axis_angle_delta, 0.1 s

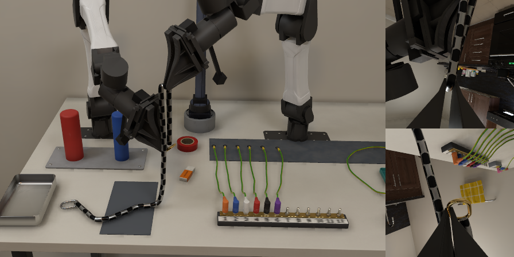R 396 -85 151, 47 78 -42, -85 53 2, 4. L 387 -67 308, 45 -75 -49, 86 51 1, 10. Camera 1322 -1 710, -88 -1 -48, -2 100 1

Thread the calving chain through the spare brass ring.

right position: 0.0 0.0 0.0; rotation: 0.27 -0.96 -0.01 0.1; gripper: 0.0
left position: 0.0 0.0 0.0; gripper: 0.0
